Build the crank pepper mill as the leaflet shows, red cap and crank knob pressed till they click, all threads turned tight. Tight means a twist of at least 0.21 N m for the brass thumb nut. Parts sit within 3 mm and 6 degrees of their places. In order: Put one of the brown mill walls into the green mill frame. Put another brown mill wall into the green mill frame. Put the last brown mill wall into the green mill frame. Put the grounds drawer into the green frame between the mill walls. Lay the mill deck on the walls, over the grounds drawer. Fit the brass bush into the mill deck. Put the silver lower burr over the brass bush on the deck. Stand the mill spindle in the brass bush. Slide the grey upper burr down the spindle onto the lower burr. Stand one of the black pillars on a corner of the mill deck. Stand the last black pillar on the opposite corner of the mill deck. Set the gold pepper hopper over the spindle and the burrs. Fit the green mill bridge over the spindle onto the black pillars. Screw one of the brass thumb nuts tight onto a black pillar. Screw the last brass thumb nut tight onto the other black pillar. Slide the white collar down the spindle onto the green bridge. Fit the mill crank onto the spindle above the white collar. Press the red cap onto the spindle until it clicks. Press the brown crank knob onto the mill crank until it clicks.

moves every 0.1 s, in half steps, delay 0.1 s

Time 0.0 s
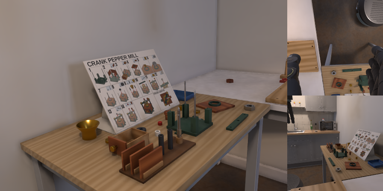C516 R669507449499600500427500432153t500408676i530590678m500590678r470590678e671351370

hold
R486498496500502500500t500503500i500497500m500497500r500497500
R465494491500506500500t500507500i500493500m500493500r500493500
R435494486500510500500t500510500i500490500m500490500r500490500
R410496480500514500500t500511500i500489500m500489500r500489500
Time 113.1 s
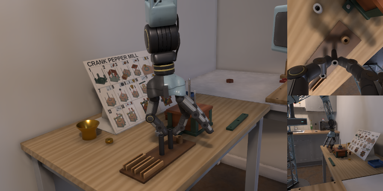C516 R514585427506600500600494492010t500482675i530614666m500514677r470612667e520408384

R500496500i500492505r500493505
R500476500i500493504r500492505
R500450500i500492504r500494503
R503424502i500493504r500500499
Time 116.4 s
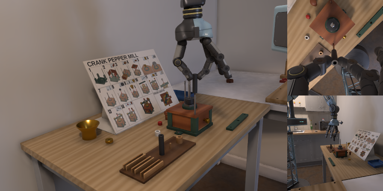C516 R538547452504600501600496498009t500482675i530595676m500514677r470597676e543383385

R500540500
R502554501
R502556501
R501554498
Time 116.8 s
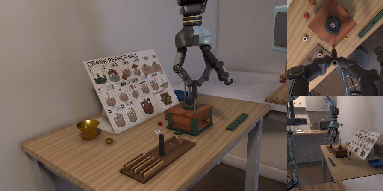C516 R538554453504600501600496497009t500482675i530595676m500514677r470597676e541388390

R501552498
R500542500
R502530501
R500514500
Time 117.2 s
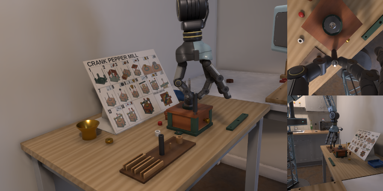C516 R538565452505600501600495498009t500482675i530595676m500514677r470597676e538394397

hold
hold
hold
R501500498500502500500t500510496m500487495r500499500
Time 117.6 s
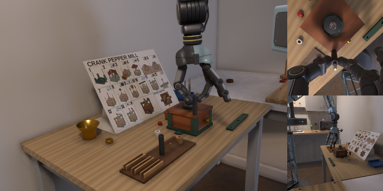C516 R538567452504600501600496497009t500482675i530595676m500514677r470597676e538395398

Rt500503499m500495499
R500496500t500499500m500501500r500501500
R500492500r500501500
R500476500500498500500t500499500
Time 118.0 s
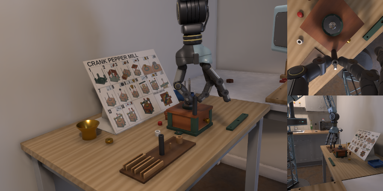C516 R538566452504600501600496497013t500480675i530595676m500516677r470598675e538395397

R496460495t500499500m500500499
R480448477500496500500t500497500m500502500
R459450453498494499500t500492500i500510495m500508500r500509495
R441468434498492499500t500490500i500517491m500512500r500515491
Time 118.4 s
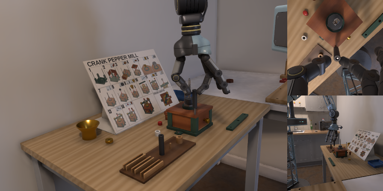C516 R536558449504600501600496499017t500479675i530595676m500519678r470598676e539390392

R430488422498492499500i500517490m500510500r500520487
R426504419499492497500i500516490m500506501r500518487
R428514421501490498500i500512491r500513490
R431530423500490500500i500511491r500508493
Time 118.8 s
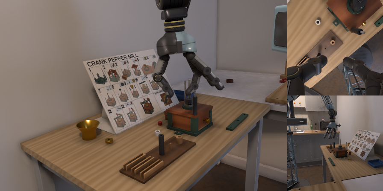C516 R521556433505600501600495505036t500470675i530615665m500529678r470618662e534388377

R437546429498492499500i500507494
R450560445498494499500i500505496r500502498
R463566461500494500500
R480562479
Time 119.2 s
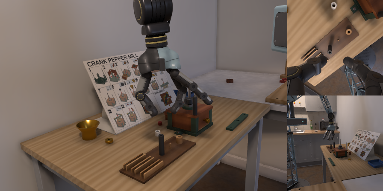C516 R509567420507600501599493510036t500469675i530624657m500529678r470624657e525394368

R494550491499496502500
R499528497
R500510500
hold
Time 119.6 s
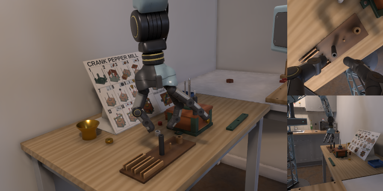C516 R507575418506600501599494513036t500469675i530625657m500529678r470624657e520401372

hold
R502512501t500502501m500496500
R503528499t500504501m500495500
R503536499m500495500
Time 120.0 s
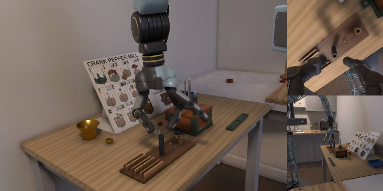C516 R507577418506600501599494513034t500470676i530625657m500527678r470624657e520402373

R500534500t500505500m500495500
R500526500t500506500m500495500
R500516500t500506500m500495500
Rt500505500m500495500
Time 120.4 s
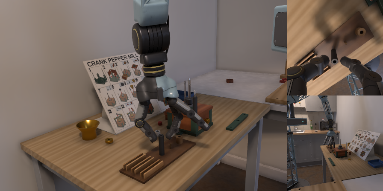C516 R507584418506600501599494513023t500475676i530625657m500521678r470624657e518407376

Rt500506500m500495500
Rt500506500m500495500
Rt500505500m500495500
Rt500503499m500495498
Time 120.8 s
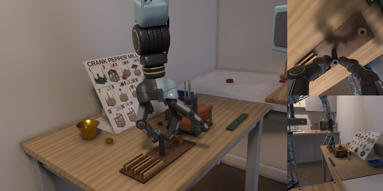C516 R507584418506600501599494513013t500481676i530625657m500517679r470624657e518407377

Rt500507496i500497503m500487494r500495504
Rt500512494i500493506m500479490r500493506
Rt500514494i500492506m500478490r500492506
R500496500i500492506r500492506
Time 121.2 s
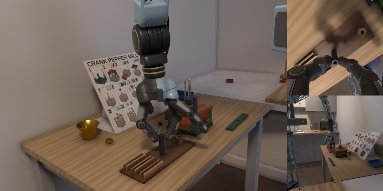C516 R507584418506600501599494513010t500482675i530621660m500515678r470620661e518407377

R500476500i500492506r500492506
R502450501i500492505r500492505
R503420507i500492505r500492505
R508402520500498500500i500492505r500492505
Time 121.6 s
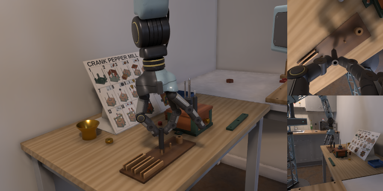C516 R507575419506600501599494513010t500482675i530609668m500515677r470609668e521400372

R519394544500496500500i500492505r500492505
R528398569500496500500i500492505r500492505e547444491
R537412592500496500500i500492504r500491504
R541430607498496499500
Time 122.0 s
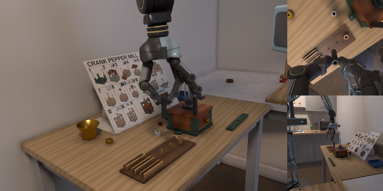C516 R511556429505600501599495515010t500482675i530602673m500515677r470601673e529390370

R546446618499494497500i500495502r500495502
R548458623
R549470624500496500500
R549478624500496500500
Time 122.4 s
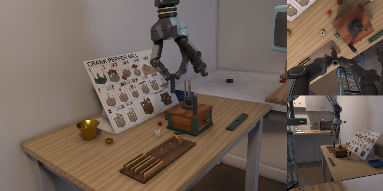C516 R521545453506600501598494519010t500482675i530596675m500515677r470595676e536387379

R549486622500494500500
R544490611
R539494596502498501500
R532498582502498501500
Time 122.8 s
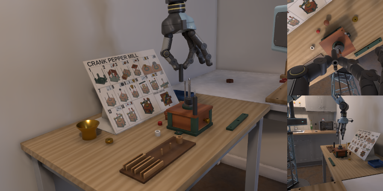C516 R531542478506600500597495522010t500482675i530596676m500515677r470595676e541391395

R523502559
R514504541
R507504519
R504502505
